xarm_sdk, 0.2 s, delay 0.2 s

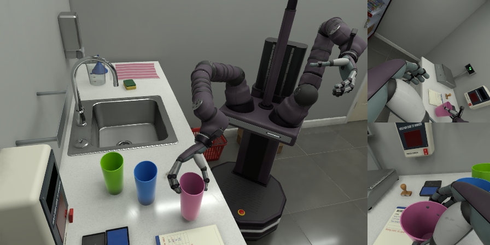R 883 -12 1049, 54 46 -70, 65 -76 0, 71, tips 15 1 140, 21 86 140, 4 88 141, -13 83 136, -27 84 121. L 419 244 1353, 72 -65 -22, -61 -76 23, 114, tips 15 24 137, 21 -109 141, 4 -109 141, -13 -110 136, -28 -111 118. Camera 1439 241 1703, -74 -40 -55, -51 86 5
right.set_servo_cartesian([882.7, -11.7, 1048.7, 179.9, -45.3, 40.6])
right.set_gripper_position(527)
right.move_thumb(15.3, 0.8, 139.6)
right.move_index(21.2, 85.7, 140.3)
right.move_middle(3.8, 87.6, 140.7)
right.move_ring(-12.7, 83.3, 136.2)
right.move_little(-27.3, 83.7, 120.9)
left.set_servo_cartesian([418.6, 243.8, 1353.0, 135.0, -71.4, 4.5])
left.set_gripper_position(850)
left.move_thumb(15.0, 24.4, 137.4)
left.move_index(21.1, -109.3, 140.6)
left.move_middle(4.0, -109.3, 140.5)
left.move_ring(-12.6, -110.0, 135.9)
left.move_little(-28.1, -111.1, 118.1)

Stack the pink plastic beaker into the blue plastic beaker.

right.set_servo_cartesian([885.3, -34.6, 1141.9, 179.9, -45.2, 38.4])
right.set_gripper_position(410)
right.move_thumb(15.3, 11.8, 139.6)
right.move_index(21.2, 77.7, 140.3)
right.move_middle(3.8, 80.7, 139.7)
right.move_ring(-12.5, 81.7, 136.0)
right.move_little(-27.2, 83.5, 120.6)
left.set_servo_cartesian([418.3, 243.9, 1353.1, 135.0, -71.5, 4.4])
